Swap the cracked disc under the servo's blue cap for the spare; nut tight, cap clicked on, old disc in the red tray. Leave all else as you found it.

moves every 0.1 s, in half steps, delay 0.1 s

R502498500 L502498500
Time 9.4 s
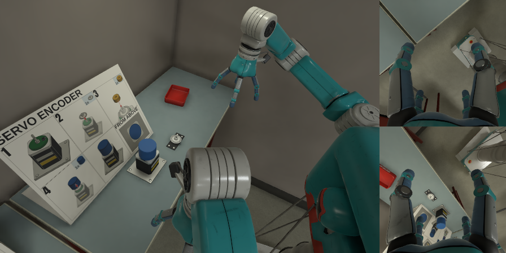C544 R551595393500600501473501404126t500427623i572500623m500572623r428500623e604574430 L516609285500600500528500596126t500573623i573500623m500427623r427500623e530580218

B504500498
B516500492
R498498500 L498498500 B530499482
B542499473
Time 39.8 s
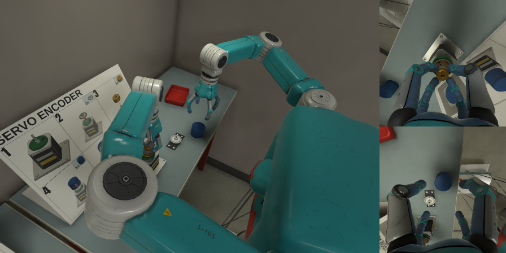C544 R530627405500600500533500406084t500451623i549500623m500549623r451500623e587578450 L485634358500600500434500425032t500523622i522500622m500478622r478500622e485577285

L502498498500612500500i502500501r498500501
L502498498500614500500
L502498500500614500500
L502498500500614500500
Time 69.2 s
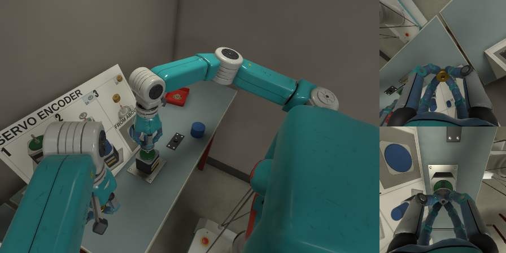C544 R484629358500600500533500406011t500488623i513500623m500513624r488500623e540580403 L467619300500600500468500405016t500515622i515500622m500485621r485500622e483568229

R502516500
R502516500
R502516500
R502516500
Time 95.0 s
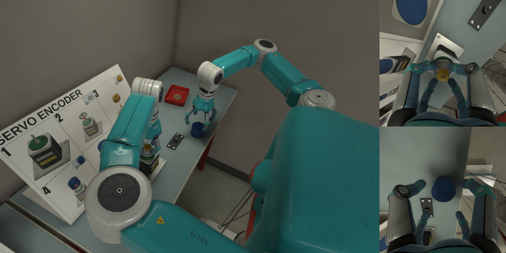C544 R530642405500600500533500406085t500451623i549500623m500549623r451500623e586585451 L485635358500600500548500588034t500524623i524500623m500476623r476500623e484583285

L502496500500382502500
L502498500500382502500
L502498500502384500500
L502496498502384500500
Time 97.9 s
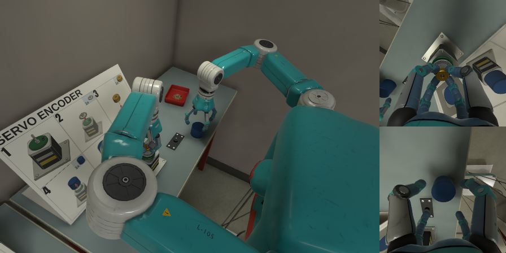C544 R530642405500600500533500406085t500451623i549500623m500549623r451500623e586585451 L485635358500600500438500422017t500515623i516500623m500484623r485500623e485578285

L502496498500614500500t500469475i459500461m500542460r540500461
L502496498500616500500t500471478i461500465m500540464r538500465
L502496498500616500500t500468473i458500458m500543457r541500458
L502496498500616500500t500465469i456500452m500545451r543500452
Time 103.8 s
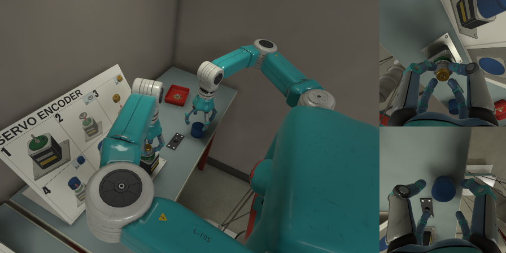C544 R530642405500600500533500406085t500451623i549500623m500549623r451500623e586585451 L485635358500600500400500500035t500524623i524500623m500476623r475500623e484580285

L500498498500406500500
L500496498500454500500
hold
hold
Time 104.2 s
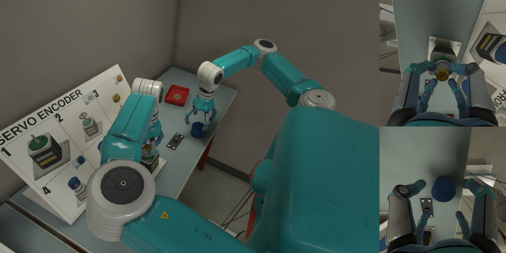C544 R530642405500600500533500406085t500451623i549500623m500549623r451500623e586585451 L485635358500600500414500448035t500524623i524500623m500476623r475500623e484579285

hold
hold
hold
L502500498
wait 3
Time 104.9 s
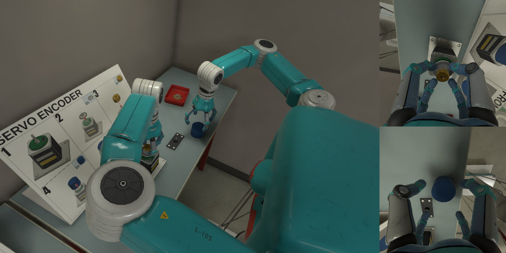C544 R530642405500600500533500406085t500451623i549500623m500549623r451500623e586585451 L485636358500600500414500449035t500524623i524500623m500476623r475500623e484579285

L500496500t500496500i496500500m500504500r504500500
L500496500500502500500
L502496500500504500500t500496500m500504500
L502496500500506502500t500496500i496500500m500504500r504500500
L502496500500508502500t500496500i496500500m500504500r504500500
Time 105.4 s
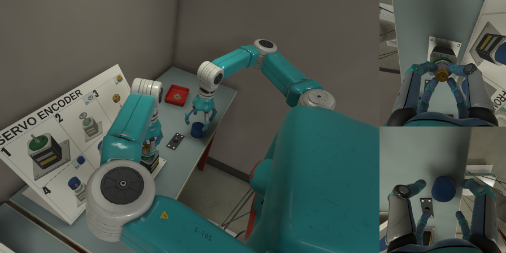C544 R530642405500600500533500406085t500451623i549500623m500549623r451500623e586585451 L485635358500600500413500450028t500520623i520500623m500479623r479500623e484579285

L502496498500516500500t500496500i496500500m500504500r504500500
L502498498500536500500t500496500i496500500m500504500r504500500
L502498498500558500500t500499500i501500500m500499500r504500500
L502498500500582500500i499500500m500502500r501500500
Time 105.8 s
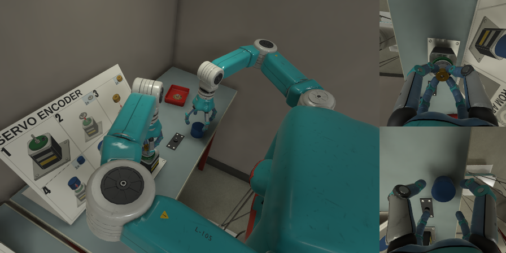C544 R530642405500600500533500406085t500451623i549500623m500549623r451500623e586585451 L485635358500600500405500468021t500516623i518500623m500482624r482500623e484579285

L502498500500602500500t500485491i477500487m500524486r522500487
L502496498500612500500t500473481i463500471m500538470r536500471
L502496498500614500500t500472479i462500467m500538467r537500468
L500494500500614500500t500473480i463500469m500537468r536500469
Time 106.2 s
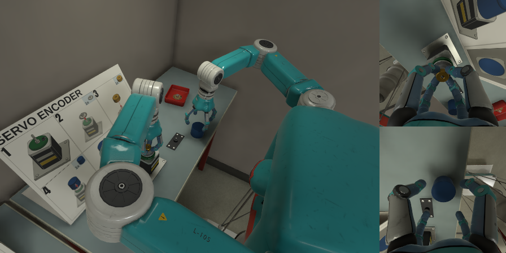C544 R530642405500600500533500406085t500451623i549500623m500549623r451500623e586585451 L485636358500600500405500532018t500515622i516500622m500484622r485500622e484581285

L500494498500614500500t500472479i462500467m500538466r537500467
L502494498500614500500
L500494498500614500500t500471477i461500464m500540463r539500464
L500494498500614500500t500468474i458500458m500542457r541500458
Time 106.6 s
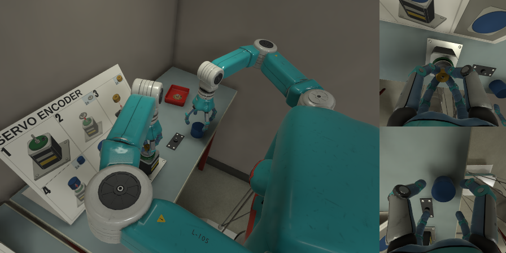C544 R530642405500600500533500406085t500451623i549500623m500549623r451500623e586585451 L485636358500600500470500595017t500514622i515500622m500484622r485500622e484583285

L500494498500614502500t500467472i458500455m500543454r542500455
L500494498500614502500t500466470i457500452m500544451r543500452
L500494498500614500500t500466469
L500492498500614500500
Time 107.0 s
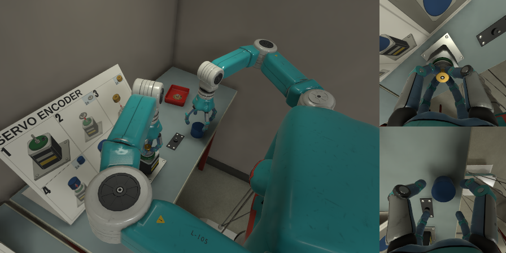C544 R530642405500600500533500406085t500451623i549500623m500549623r451500623e586585451 L485636358500600500551500586016t500514622i515500622m500484622r485500622e484584285

L500492498500614500500
L500492498500614500500
L498492500500614500500
L498492500500616500500
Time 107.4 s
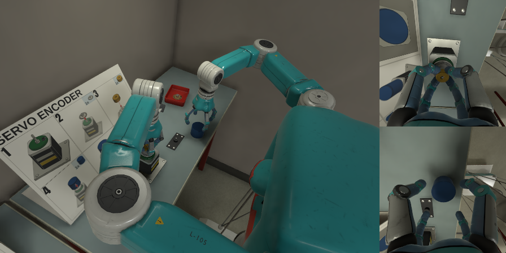C544 R530642405500600500533500406085t500451623i549500623m500549623r451500623e586585451 L485636358500600500595500530016t500514621i515500622m500484622r485500622e484584285

L498492500500614500500
L498492500500604500500
L500492500500592500500
L500494500500576500500
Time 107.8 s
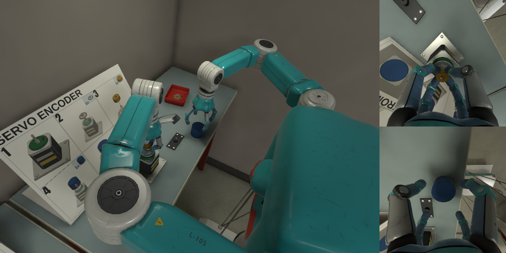C544 R530642405500600500533500406085t500451623i549500623m500549623r451500623e586585451 L485636358500600500584499445016t500514621i515500622m500485622r485500622e484585285

L498494500502562500500
L500494500502538500500
L500494502500516502500
Lt500467471
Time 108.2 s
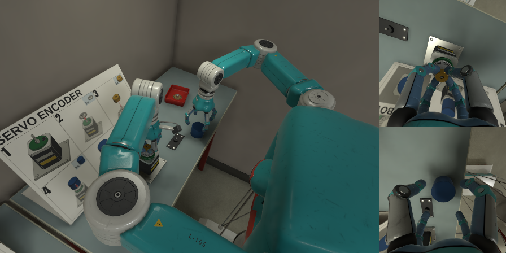C544 R530642405500600500533500406085t500451623i549500623m500549623r451500623e586585451 L485636358500600500560500420016t500514621i516500622m500484622r486500621e484585285

hold
Lt500473480i461500467m500539466r536500468
Lt500490495i483500492m500517492r515500492
L502492502502502500500t500501500i500500501m500500501r499500500
Lt500502500i501500500m500498500r498500500
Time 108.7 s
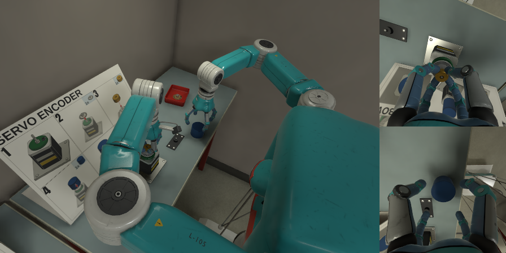C544 R530642405500600500533500406085t500451623i549500623m500549623r451500623e586585451 L485636358500600499559500419017t500514621i517500623m500484622r486500621e484585285

L502494502500502500500t500502499i502500499m500497499r498500499
L502494500t500503499i503500499m500496499r497500499
R502498500 L502490500t500513500i513500499m500487500r486500500
R502512500 L502470498t500521501i518500500m500483501r479500501
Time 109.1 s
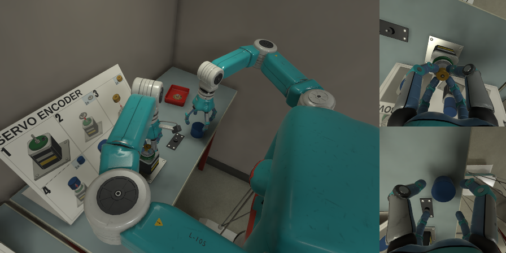C544 R530642405500600500533500406085t500451623i549500623m500549623r451500623e586585451 L485635358500600500558500419026t500519621i520500622m500480622r482500621e484585285

R504528500498500500500 L501450492t500516501r483500501
R504542500 L491440467500494500500t500508501i509500501m500491500r490500501
R502546500 L481440440500488500500
R502538498 L476458415500484500500m500498500
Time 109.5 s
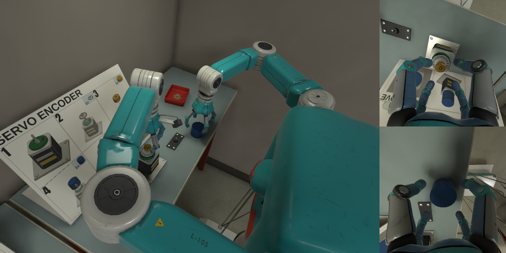C544 R531649405500600499533499406085t500451623i549500623m500549623r451500623e586590451 L483625354500600500561500420058t500537623i536500623m500465623r464500623e482579279

R502526498 L473482401500484500500
R502512498 L470494393500484500500
R500502498 L467494395500484500500
L469492395498482498500
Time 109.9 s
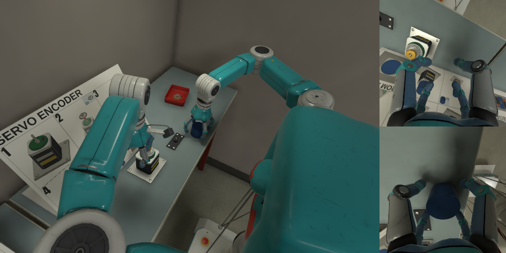C544 R531655405500600499533499406085t500451623i549500623m500549623r451500623e586592451 L477621333499600501570501428059t500537623i537500623m500464623r464500623e477578257

L471492397498484498500
R502496500 L469492397500488500500
L471492401
L477494420
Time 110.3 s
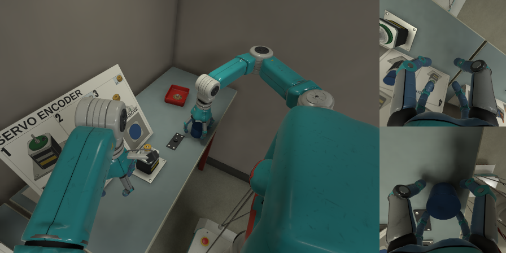C544 R531655405500600499533499406085t500451623i549500623m500549623r451500623e586592451 L469620311500600501577501436060t500537623i537500623m500464623r464500623e479578237

L485496442
L493496469498498500500
hold
hold
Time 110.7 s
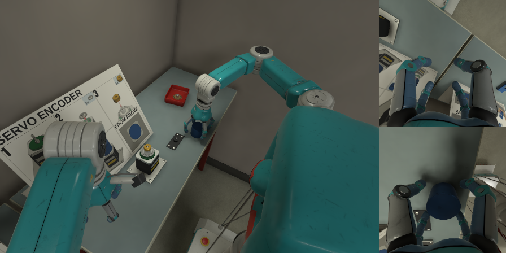C544 R531655405500600499533499406085t500451623i549500623m500549623r451500623e586592451 L466620300500600500577500436060t500537623i537500623m500464623r464500623e480578230

hold
Rt500504500i496500500m500496500r504500500
Rt500512500i488500500m500488500r512500500
Ri488500500m500488500r512500500
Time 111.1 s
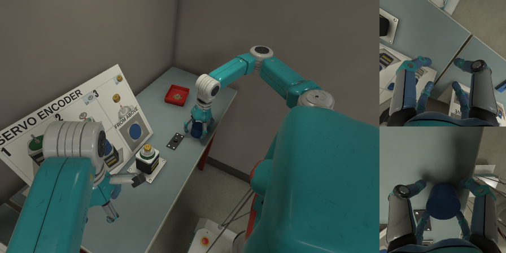C544 R531655405500600499533499406078t500455624i546500623m500546623r454500623e586592451 L466620300500600500577500436060t500537623i537500623m500464623r464500623e480578230

Rt500512500i488500500m500488500r512500500
Rt500511500i488500500m500488500r512500500
Rt500512497i484500496m500484496r516500496
Rt500501500i499500500m500499500r503500500
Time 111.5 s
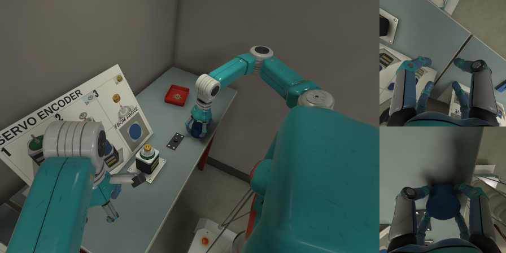C544 R531655405500600499533499406053t500467623i534500623m500534623r467500623e586592451 L466620300500600500577500436060t500537623i537500623m500464623r464500623e480578230

Rt500514496i482500495m500482495r517500495
Rt500529487i462500481m500462481r537500481
Rt500541474i448500461m500448461r550500461
R502492500m500449460
R502472500t500536477i451500464m500451464r546500466
R500446498t500534480i453500468m500453468r544500470
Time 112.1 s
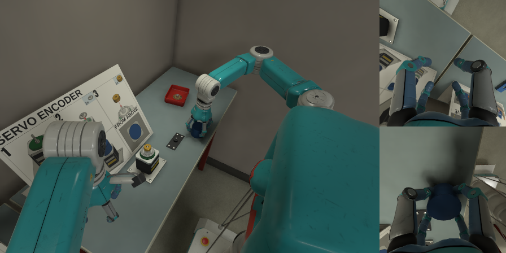C544 R531654405500600499533499406050t500470622i533500623m500534623r469500622e586591451 L466620300500600500577500436060t500537623i537500623m500464623r464500623e480578230

R496418496t500533481i454500469m500453469r543500471
R493400491m500454470r543500472
R480396478e475446484
R467404463 Le502492498
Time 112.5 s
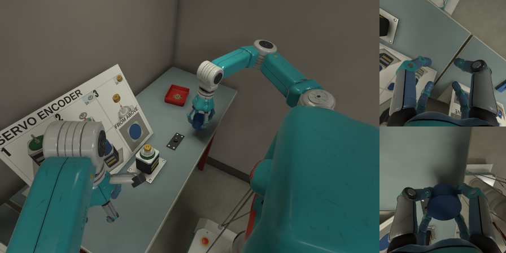C544 R530639405500600499533500406050t500470622i533500623m500534623r469500622e586585450 L466620300500600500577500436060t500537623i537500623m500464623r464500623e480578230

R449424445502500500500t500533482i454501470m501453469 L500496498
R436446434i454501470m501453469r543501472
R428468425i454501470r543501473
R425480423t500532482i454501470m501454470r543501473
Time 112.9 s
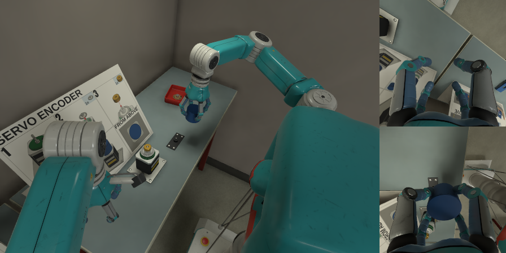C544 R517622392500600500533500406050t500470622i533500623m500534623r469500622e567576439 L466620300500600500577500436060t500537623i537500623m500464623r464500623e481577230

R425488421
R425490421
R425490421
R425492421i454501470m501453469r543501473e438490408
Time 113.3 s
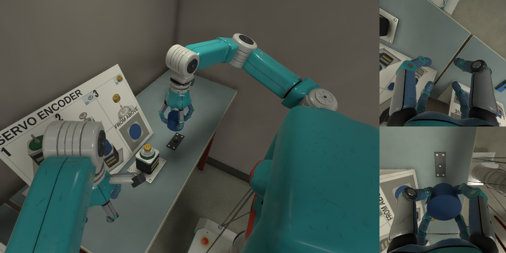C544 R501620375500600500533500406050t500470622i533500623m500534623r469500622e551576422 L466620300500600500577500436060t500537623i537500623m500464623r464500623e481577230

R427496423i454501470m501453469r543501473
R434500430i454501470m501453469r543501473
R456514452i454501470m501453469r543501473
R480526478i454501470m501453469r543502473
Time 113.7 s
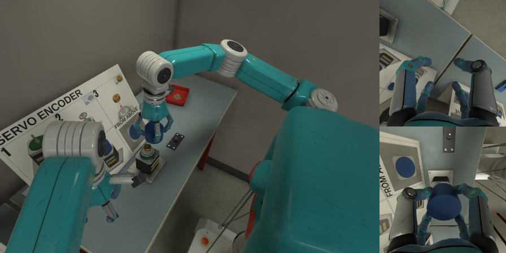C544 R485620360501600500533500406050t500470622i533500623m500534623r469500622e541576404 L466620300500600500577500436060t500537623i537500623m500464623r464500623e481577230

R494520495i454502470m501453469r543502473
R500506498i454502470m501453469r543502473
Ri454502470m501453469r543502473
Ri454502470m502453469r543502473
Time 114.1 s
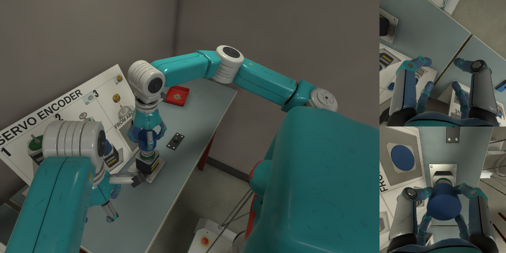C544 R484624358500600500533500406050t500470622i533500623m500534623r469500622e540578403 L466620300500600500577500436060t500537623i537500623m500464623r464500623e481577230

R502500500i454502470m502453469r543502473
R500516502i454502470m502453469r543502473
R500532502i454502470m502453469r543502473
R502540502i454502470m502453469r543502473
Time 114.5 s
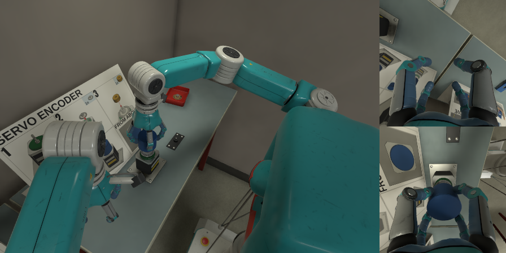C544 R484627358500600500533500406050t500470622i533500623m500534623r469500622e540580403 L466620300500600500577500436060t500537623i537500623m500464623r464500623e481577230

R502536500i454502469m502453469r543502473
R502530500i454502469m502453469r543502473
R502522500i454502469m502453469r543502473
R502516500i454502470m502453469r543502473
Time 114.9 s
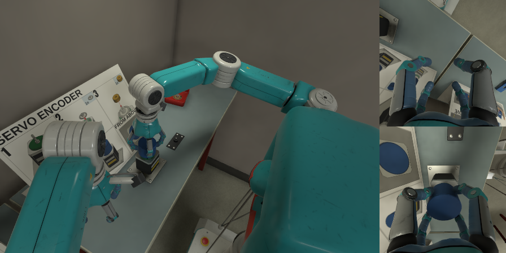C544 R483635359500600500533500406050t500470622i533500623m500534623r469500622e540584404 L466620300500600500577500436060t500537623i537500623m500464623r464500623e481577230

R502516500i454502469m502454469r543502472
R500516500i454502469m502453469r543503473
R500520500i454502469m502453469r543503473
R500518502t500534481i454500470m500453470r544500471
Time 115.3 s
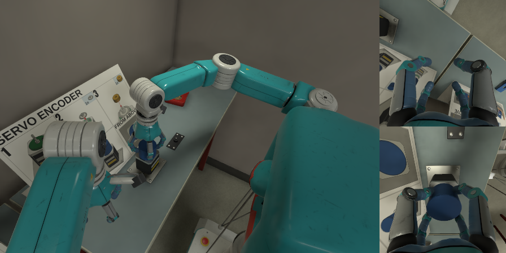C544 R484636358500600499533500406050t500470622i533500622m500534622r469500622e540585404 L467620300500600500577500436060t500537623i537500623m500464623r464500623e481577230

hold
Rt500534480i453500469m500453468r545500469
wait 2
R500510502e500500500
R500500502e502490500
R500496502e500496500
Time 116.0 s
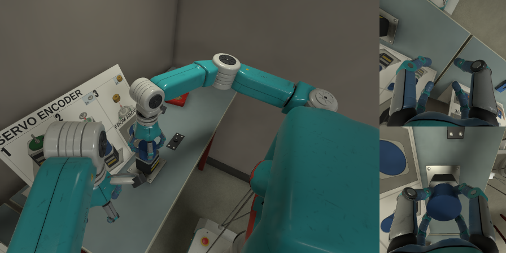C544 R484636358500600499533499406050t500470622i533500622m500534622r469500622e540584404 L466620300500600500577500436060t500537623i537500623m500464623r464500623e481577230

R500492502e500496500
hold
R500492502
hold
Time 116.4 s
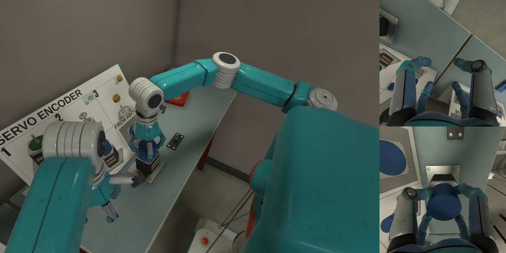C544 R484636358500600499533499406050t500470622i533500622m500534623r469500622e540584404 L466620300500600500577500436060t500537623i537500623m500464623r464500623e481577230

hold
R500494502t500519493i472500489m500471489r527500489
R500496502t500499500i499500500m500499500r501500500
R500498502t500498500i501500500m500501500r499500500
Rt500498500i502500500m500502500r498500500
Rt500497500i502500500m500502500r497500500
R502492500t500492500i507500500m500506500r492500500
